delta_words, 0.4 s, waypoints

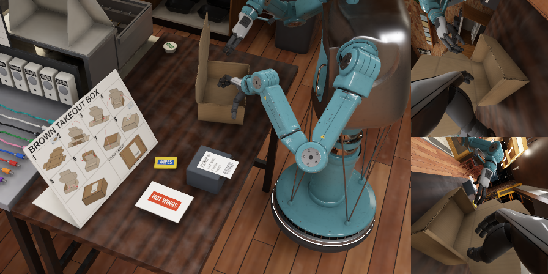R 112 1144 1619, -46 89 -4, -32 -21 -92, 36, tips 15 21 124, 21 73 125, 5 72 126. L 92 1183 1352, -52 85 -9, 22 2 -98, 96, tips 16 35 107, 21 -129 107, 4 -129 108. Base. Camera 2078, 1 71 71, 100 -2 0

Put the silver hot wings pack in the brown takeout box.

R up 86 near 26 tipnear 26 cw 3 tipright 18 open 1t500500500i500500501m500500500 L right 1 up 7 near 49 tipaway 11 ccw 19 tipright 13t500497502i500502501m500500502 B500500500
